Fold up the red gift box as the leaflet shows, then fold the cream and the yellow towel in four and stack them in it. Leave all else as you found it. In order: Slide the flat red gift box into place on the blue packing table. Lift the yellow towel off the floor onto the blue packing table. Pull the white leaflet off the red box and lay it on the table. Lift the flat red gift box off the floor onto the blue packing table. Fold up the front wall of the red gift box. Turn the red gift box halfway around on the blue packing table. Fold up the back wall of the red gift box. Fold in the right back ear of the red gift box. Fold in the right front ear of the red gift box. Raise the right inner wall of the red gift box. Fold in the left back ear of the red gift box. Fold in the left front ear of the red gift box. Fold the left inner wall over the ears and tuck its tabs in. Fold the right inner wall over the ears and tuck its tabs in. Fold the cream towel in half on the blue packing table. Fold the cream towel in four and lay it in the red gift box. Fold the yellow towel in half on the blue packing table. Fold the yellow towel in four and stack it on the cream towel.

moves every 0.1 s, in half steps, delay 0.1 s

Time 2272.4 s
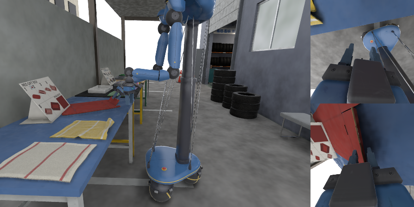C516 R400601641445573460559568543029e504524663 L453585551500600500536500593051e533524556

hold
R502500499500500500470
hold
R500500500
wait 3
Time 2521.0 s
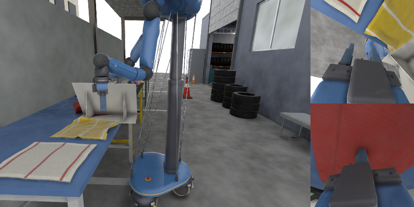C516 R373609608500600500453500412000e442511621 L437565449500600500469500595051e484523511

hold
hold
hold
hold
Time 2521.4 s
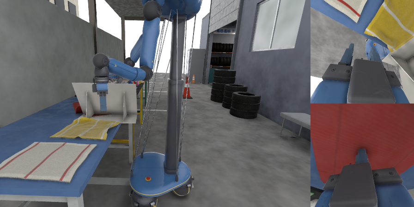C516 R373609608500600500453500412000e442511621 L437565449500600500469500595051e484523511

hold
R501510502
R500512504
R500512519
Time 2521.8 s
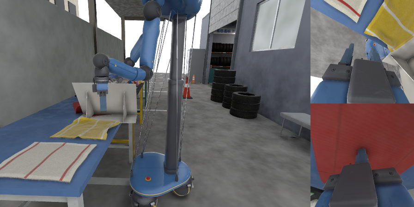C516 R373609608500600500453500412000e442511621 L437565449500600500469500595051e484523511

R496512535500502500500
R497512544500504500500
R499512548501504497500
R501512549502504499500
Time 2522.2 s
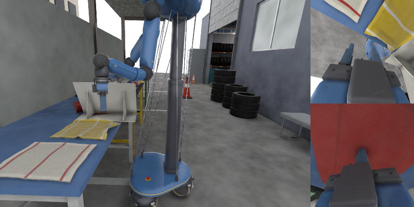C516 R372609615500600499452499412000e441511624 L437565449500600500469500595051e484523511

R501512547502504499500
R500512545502504499500
R499512548502504499500
R499512548501504497500
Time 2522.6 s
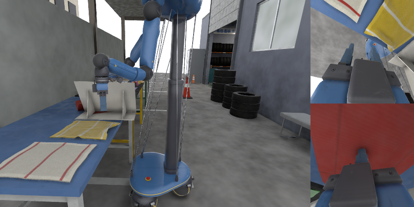C516 R371609625499600500449499414000e441511628 L437565449500600500469500595051e484523511

R498512546502504499500
R498512546500504500500
R501512547499504498500
R501512547502504499500
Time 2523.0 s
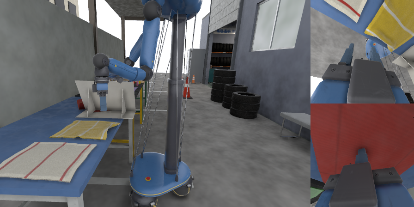C516 R370609634499600499447499415000e439510632 L437565449500600500469500595051e484523511

R500512545502504499500
R498512546501504497500
R499512548501504497500
R501512547502504499500
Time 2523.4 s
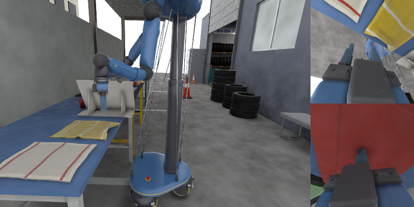C516 R369609644499600500445499417000e436508636 L437565449500600500469500595051e484523511

R502512544500504500500
R500512545499504498500
R501512542502504499500
R504512528
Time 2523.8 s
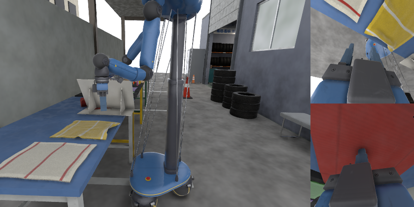C516 R368609652499600499442499418000e433505639 L437565449500600500469500595051e484523511

hold
hold
hold
hold
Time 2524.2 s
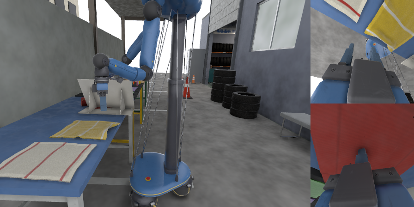C516 R368609654499600500442500419000e432504641 L437565449500600500470500595051e484523511

hold
hold
hold
hold
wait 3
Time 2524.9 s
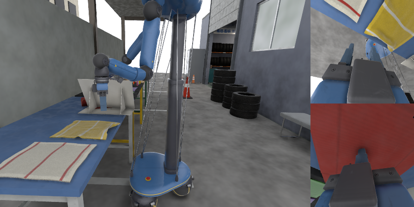C516 R369609654500600500442500419000e432504641 L437565449500600500469500595051e484523511

hold
hold
hold
hold
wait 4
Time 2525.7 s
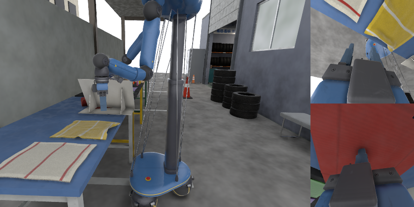C516 R369609654499600500442500419000e432504641 L437565449500600500469500595051e484523511

hold
hold
hold
hold
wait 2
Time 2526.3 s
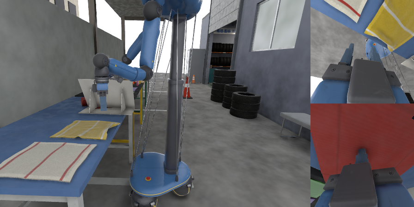C516 R369609654500600500442500419000e433505641 L437565449500600500469500595051e484523511

hold
hold
hold
hold
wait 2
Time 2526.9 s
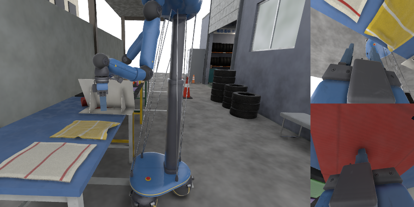C516 R369609654499600500442500419000e432504641 L437565449500600500469500595051e484523511

hold
hold
hold
hold
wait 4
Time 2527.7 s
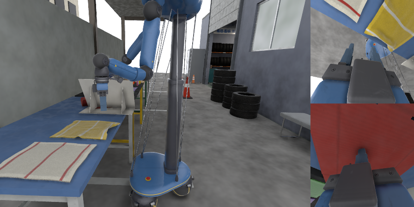C516 R369609654500600500442500419000e432504641 L437565449500600500469500595051e484523511

hold
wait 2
R503498501499500498540
R502482499500500500540
R498456497503498501540
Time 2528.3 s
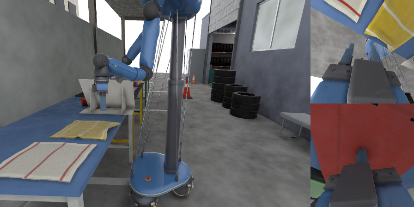C516 R369607654500600500442500419000e436507640 L436565449501600500469500595051e484524511

R497438488504496502540
R490434466509486504540
R484438444517476504540
R477444434519472504540
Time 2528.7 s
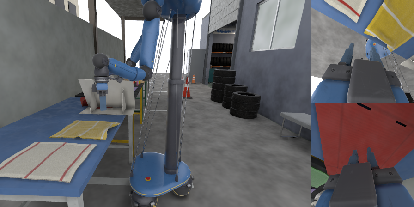C516 R367594647497600507451505413043e444513634 L437564449500600500469500595051e484523511

R475448431519470504537
R475448431519470504500
R477446434519472504500
R487442430519474507500
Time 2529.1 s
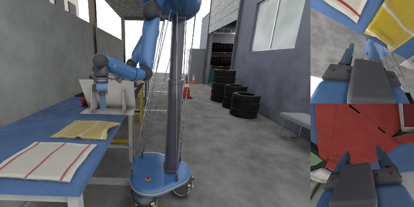C516 R361582632491597521471517406080e446514626 L436565449501600500469500595051e484523511

R496438427520474509500
R505436426518476510500
R507434425515478509500
R508434426515480509500
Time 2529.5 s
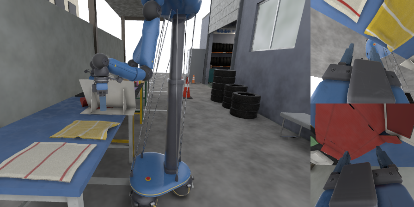C516 R361568616479593531487529405080e451516619 L437565449500600500469500595051e484523511

R511436427516480511500
R513434428516480511500
R519432429515482512500
R531432433513484513500
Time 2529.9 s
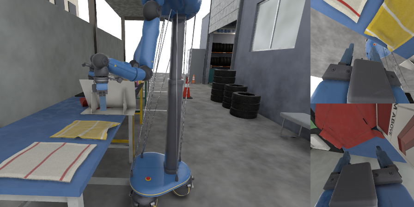C516 R364553599466586538498540408080e455516612 L436565449501600500469500595051e484523511

R541434438510486512500
R546434442507488512500
R546434442507488515500
R544434439509488514500
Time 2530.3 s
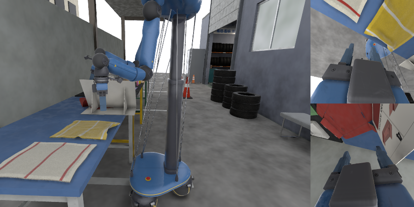C516 R374538586453579540502546411080e461518609 L436565449500600500469500595051e484523511

R542440436507488512500
R531462421505492508500
R518488408
R507512406
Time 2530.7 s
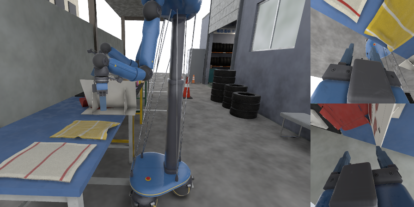C516 R381529569445574540505550414080e462516600 L437565449500600500469500595051e484523511

R497530417500500500500
R480556461
R465576505
R462572529
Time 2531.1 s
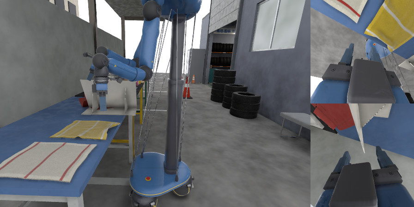C516 R377540559446573541504551414080e460513595 L436565449500600500469500595051e484523511

R464556532
R471542525
R479528516
R488514507
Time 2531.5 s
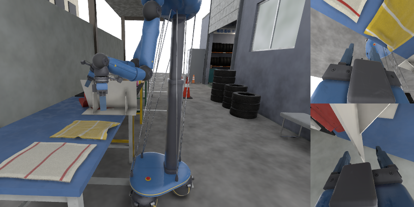C516 R371550564446574540505550414080e458513598 L436565449500600500469500595051e484523511

hold
hold
hold
hold
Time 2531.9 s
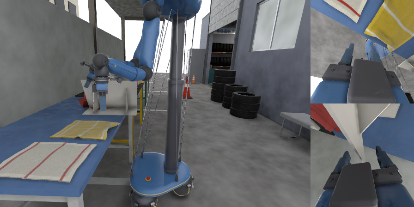C516 R370551564445574540505550414080e458513598 L436565449500600500469500595051e484523511

hold
hold
hold
hold
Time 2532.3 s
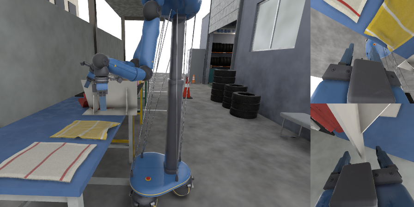C516 R370551564445574540505550414080e458513598 L436565449500600500469500595051e484523511

R501500502500500500460
R501500502500500500460
R501498502500500500460
R500498500500500500460
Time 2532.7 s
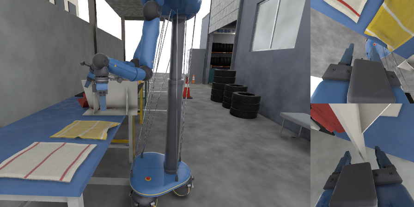C516 R370551565445574540505550414060e458513598 L436565449500600500469500595051e484523511

R500500500500500500460
R500500500500500500460
R500500500500500500467
hold
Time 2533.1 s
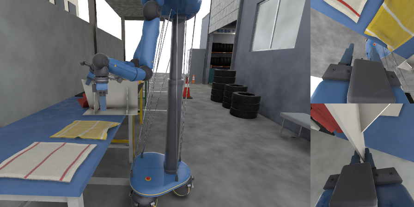C516 R370551564446574540505550414008e458513598 L436565449500600500469500595051e484523511

hold
hold
hold
hold
hold
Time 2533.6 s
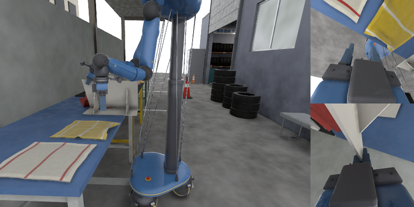C516 R370551564446574540505550414007e458513598 L436565449500600500469500595051e484523511

hold
hold
hold
hold
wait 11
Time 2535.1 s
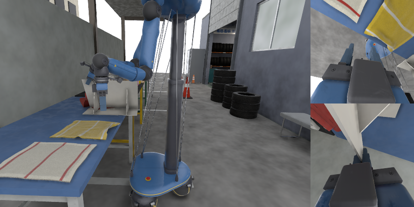C516 R370551564446574540505550414007e458513598 L436565449500600500469500595051e484523511

hold
hold
hold
hold
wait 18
